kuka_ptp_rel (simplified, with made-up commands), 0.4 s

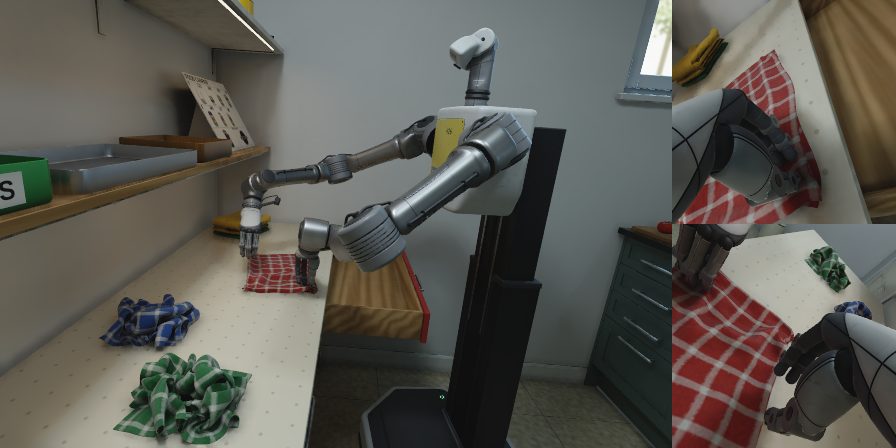R joints 53 39 -53 76 94 -64 -60, 688 -154 871, 5 -1 -100, -5 100 -1, 36, tips 14 24 134, 25 77 135, 7 77 135, -12 77 131. L joints 52 36 -85 109 46 -39 12, 494 -35 817, 1 -2 -100, -17 98 -2, 12, tips 16 -37 134, 25 -65 135, 6 -66 135, -11 -66 131. Torso joints 801. Base. Camera 514 1059 1313, -8 -96 -26, -100 7 7

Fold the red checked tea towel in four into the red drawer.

R: PTP_REL {A1 -0.07, A2 -0.02, A3 -0.05, A4 0.15, A5 -0.11, A6 0.10, A7 0.13}
R: GRIP(36.4)
L: PTP_REL {A1 0.20, A2 0.13, A3 0.10, A4 0.32, A5 0.12, A6 -0.21, A7 0.14}
L: GRIP(17.7)
L: SET_thumb({thumb_x -0.8, thumb_y 3.2, thumb_z -0.3})
L: SET_index({index_x 0.4, index_y -2.8, index_z -0.7})
L: SET_middle({middle_x 0.0, middle_y -0.9, middle_z 0.0})
